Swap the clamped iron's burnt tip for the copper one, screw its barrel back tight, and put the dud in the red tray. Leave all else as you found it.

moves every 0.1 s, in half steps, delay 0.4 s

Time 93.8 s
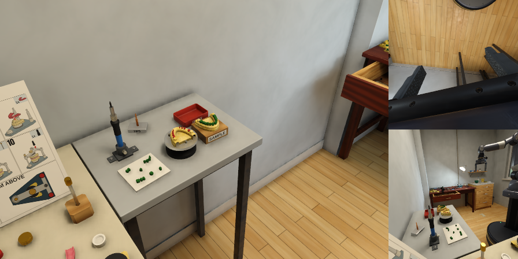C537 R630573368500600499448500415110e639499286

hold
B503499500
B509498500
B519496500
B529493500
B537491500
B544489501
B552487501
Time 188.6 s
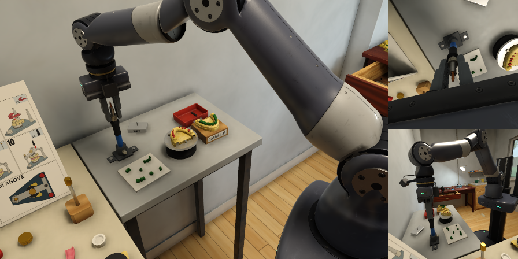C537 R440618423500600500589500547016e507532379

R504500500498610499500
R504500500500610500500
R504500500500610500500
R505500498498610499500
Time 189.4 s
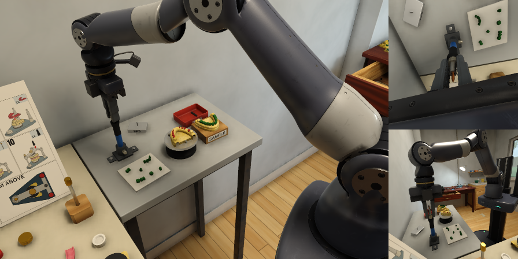C537 R440618423500600500555500416015e507532379

R505500498498536499500
R505500498498536499500
R505500498498542499500
R505500498498566499500
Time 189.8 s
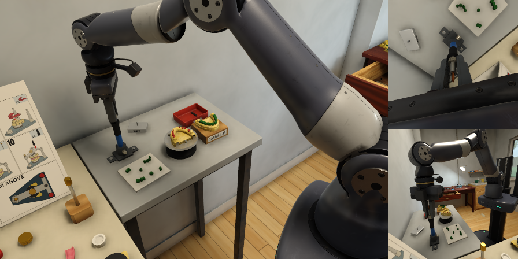C537 R440618423500600500500500400015e507532379

R505500498500594500500
R505500498500608500500
R506500497498608499500
R505500496498608499500
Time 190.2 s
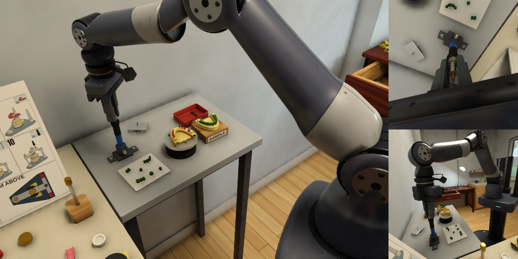C537 R440618423500600500464500407015e507532379

R505500496498610499500
R505500496497610501500
R505500496497610501500
R504500497498610499500
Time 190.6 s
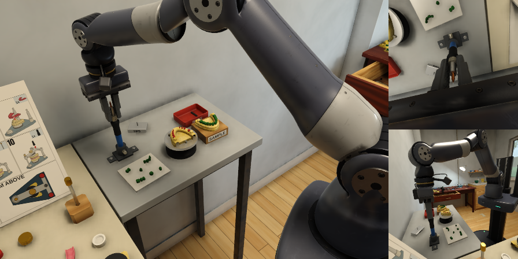C537 R440618423500600500412500452015e507532379

R504500497498604499500
R503498499500468500500
hold
hold
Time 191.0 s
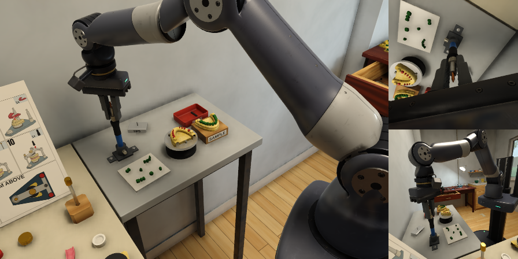C537 R440618423500600500409500541015e507532379

hold
hold
R503498502502526501500
R503498502500554500500
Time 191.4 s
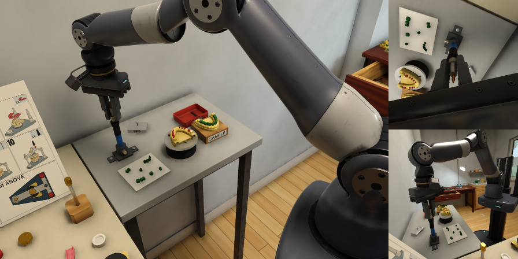C537 R440618423500600500404500529016e507532379

R503498502500564500500
R505498503502564501500
R506498501500564500500
R504498500500566500500
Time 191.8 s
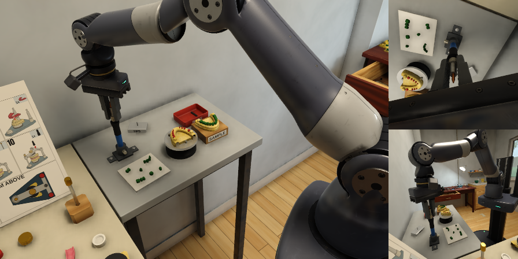C537 R440618423500600500409500541016e507532379

R503498499500564500500
R503498499500564500500
R503498499500566500500
R502498501500562500500
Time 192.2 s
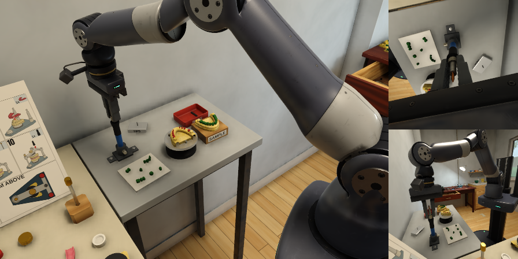C537 R440618423500600500443500582016e507532379

R502498501500538500500
hold
R502498501502502501500
hold
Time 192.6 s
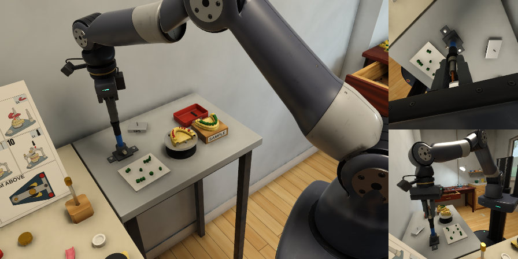C537 R440618423501600500487500599016e507532379

hold
R502498501500500500530
hold
hold
